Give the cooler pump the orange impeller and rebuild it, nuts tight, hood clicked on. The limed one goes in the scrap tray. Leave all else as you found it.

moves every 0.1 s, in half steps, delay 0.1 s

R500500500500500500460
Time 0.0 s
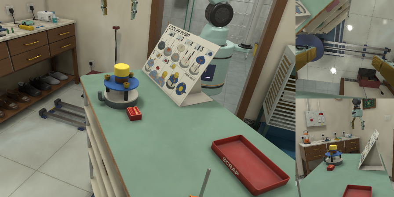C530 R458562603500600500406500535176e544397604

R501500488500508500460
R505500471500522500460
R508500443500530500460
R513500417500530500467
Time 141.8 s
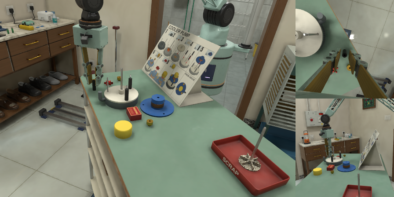C530 R444611478500600500403500525030e510443529

R500500500
R500500500500500500470
hold
hold
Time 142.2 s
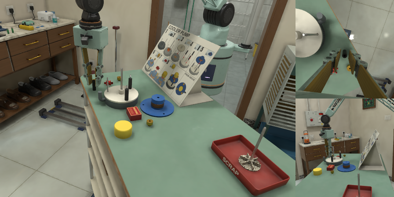C530 R444611478500600500403500525018e510443529

hold
hold
hold
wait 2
R501480498
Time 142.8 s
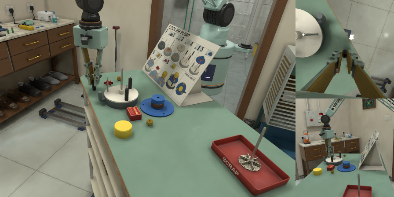C530 R444611478500600500403500525014e510443529

R505458494
R521430479
R536420460
R549416447
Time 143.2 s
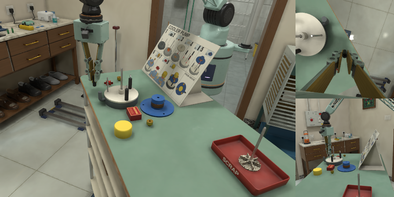C530 R447601475500600499403500525014e518435530

R553422440
R553428437
R551436443
R537454458500500497500
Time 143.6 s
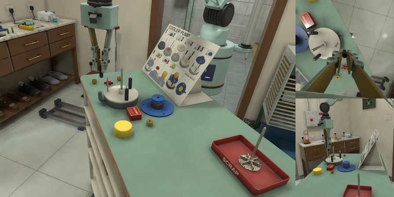C530 R457586464499600500403499525014e527429528

R522472474
R510488487
hold
hold
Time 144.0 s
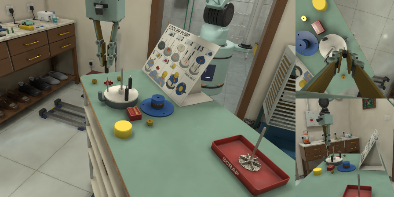C530 R463578458499600500403499525014e532427527

hold
R501510506
R503522510
R503526510
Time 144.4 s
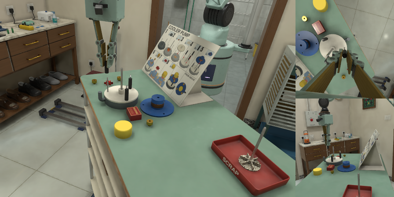C530 R463579459500600500403500525014e532427527

R500520503
R500518500
R500522500
R500534500
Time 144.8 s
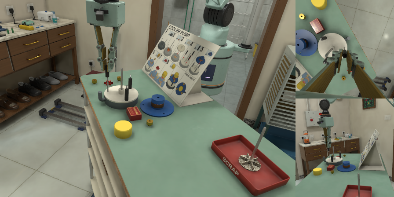C530 R463584460500600500403500525014e530428526

R500550500
R500568500
R500572500499500502500
R500552500
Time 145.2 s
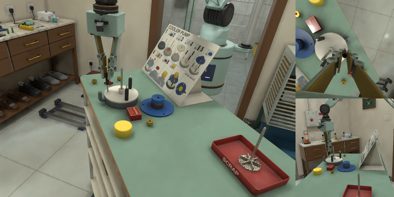C530 R463594460500600500403500525014e527433523

R500524500499500502515
R500506500
hold
hold
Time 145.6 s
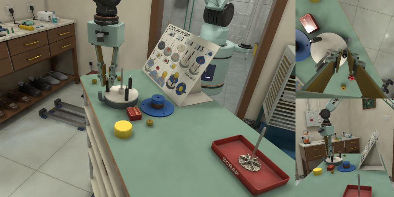C530 R463602460500600500403500525028e525437520

hold
hold
R500482500
R500460500
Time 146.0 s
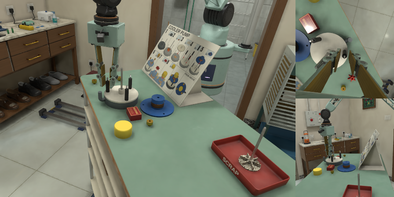C530 R463602460500600500403500525030e525437520

R500428500
R500406500500500500540
R502392501500500500540
R503390500501500498540
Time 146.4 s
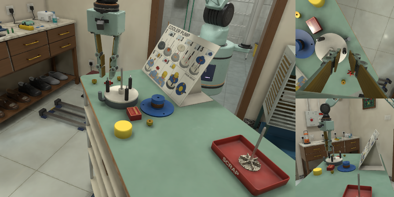C530 R463588460499600500403499525030e529430525

R512396497501500498540
R526406495501500498530
R550438491
R571480484
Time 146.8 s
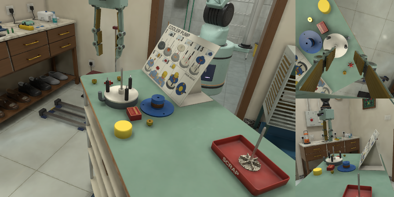C530 R467564459499600499403499525074e541418533

R586522480
R590546481
R590558481
R590560481
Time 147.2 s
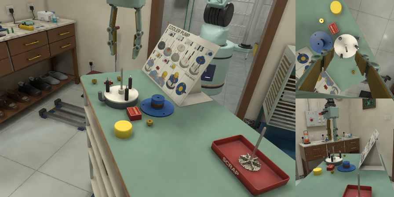C530 R483567456499600500403499526074e547416530

R589560483
R589562483
R585566482
R578568484
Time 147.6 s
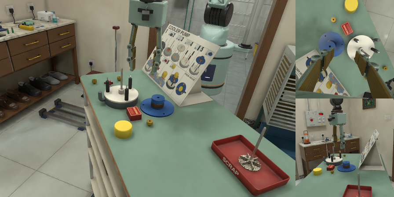C530 R502581452498600500403498526074e554417524

R563574487
R547576491
R526560495
R511540499
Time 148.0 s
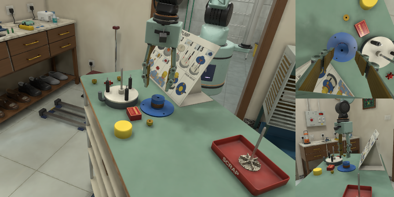C530 R516597449498600500403498525074e557422514

R503518500
hold
hold
hold
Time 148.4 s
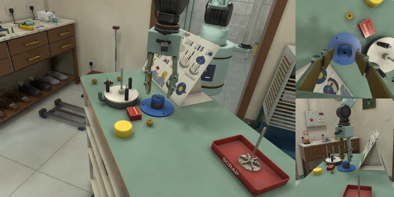C530 R518602449499600500403499525074e555424512

R500510500
R500522503
R500536500
R500542500
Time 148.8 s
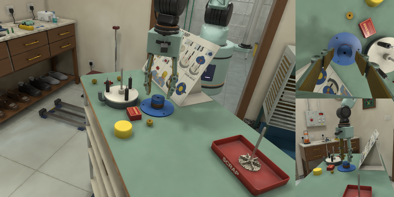C530 R518605449500600500403500525074e554427510

R500536500
R500522500
R500510500
hold
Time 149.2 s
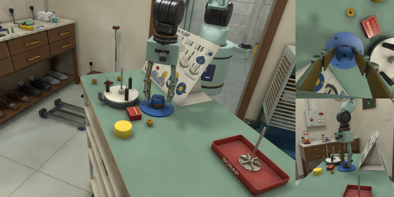C530 R518611449500600500403500525074e552430507

hold
R500498500500500500460
R500500500500500500460
R500500500500500500460
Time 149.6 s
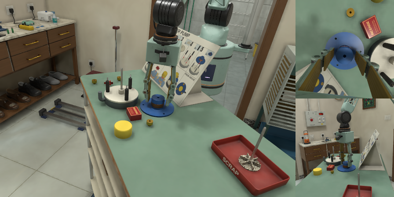C530 R518612449500600500403500525074e552430507

R502500501500500500460
R500500500500500500460
R500500500500500500490
R500500500500500500490
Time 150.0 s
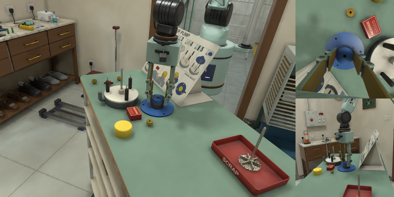C530 R518612449500600500403500525055e552430507

R500500500500500500490
hold
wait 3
R500484500
R500462500
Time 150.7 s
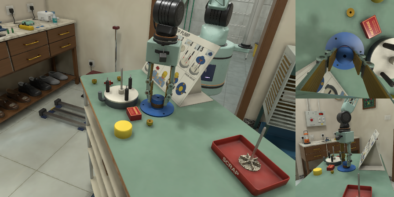C530 R518612449500600500403500525055e552430507

R499428502
R494402501
R486390502
R478392503
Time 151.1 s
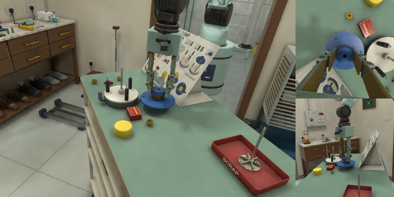C530 R517599449499600500403500525055e556423514

R465400503
R451408508
R429426511
R412446513500500500500
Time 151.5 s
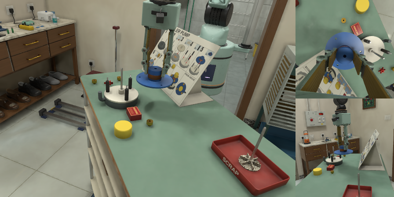C530 R510578451500600500403500525055e558414524

R403458514
R403462514
R408466515
R416476514
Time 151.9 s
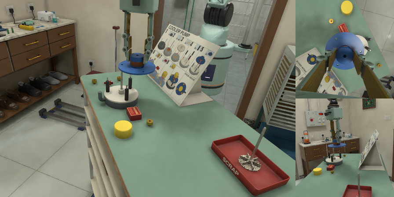C530 R491568453502600500403501525055e550415529

R440494509
R469506504
R489508501
R497500500500498503500
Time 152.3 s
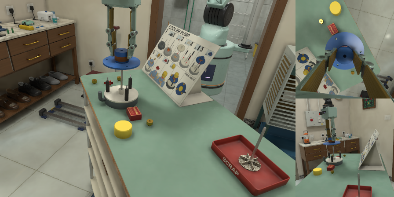C530 R478566455501600500403501525055e543418530

hold
R503496500500500500500
R503498502
R504508511
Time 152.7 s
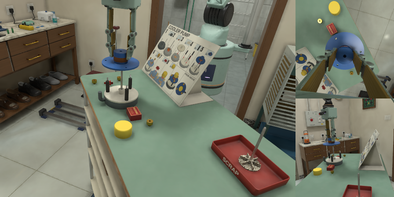C530 R477567455500600500403500525055e544418530

R507518520
R505520516
R502514507
R500514500
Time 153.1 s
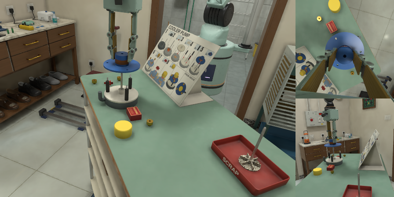C530 R478570458500600499403500525055e543418531

R500518500
R500530500
R500546500
R500564500
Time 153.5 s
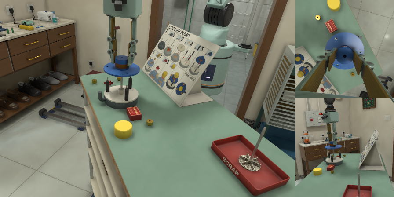C530 R478575459500600500403500525055e541420528

R502570501
R500552500
R500522500
hold
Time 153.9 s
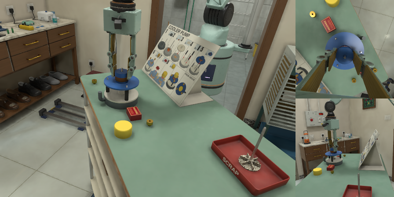C530 R478590458500600500403500525055e537426524

hold
R500504500500500500519
hold
hold
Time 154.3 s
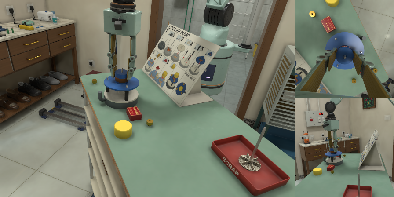C530 R478590459500600500403500525061e537426523

hold
R500496500
R500482500
R500458500500500500463
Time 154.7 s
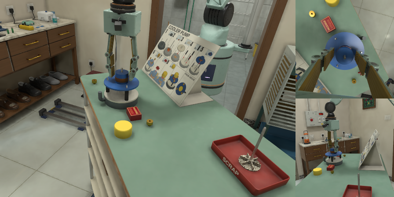C530 R478590458500600500403500525074e537426523

R501426498500496500500
R502406497500490500500
R511414486500478500500
R523444470501468498500
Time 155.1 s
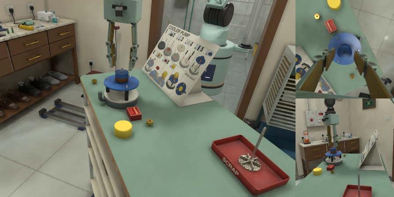C530 R479573458499600499402500519052e544418530

R537496448503462500500
R547538435503462500500
R552568429501460498500
R549576429500460500500
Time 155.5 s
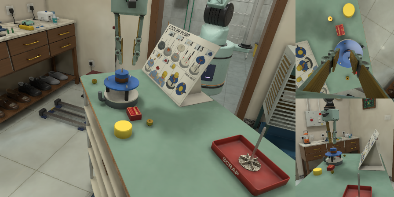C530 R486572449499600500400499496037e546420524

R550576432497462500500
R550578432497462500500
R548580434497462500500
R548578434497462500500
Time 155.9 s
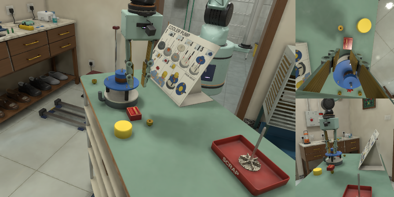C530 R496589434500600501406500467037e548430510

R547574435496460499500
R544568443496460499500
R531552456496462499500
R519532472496464499500
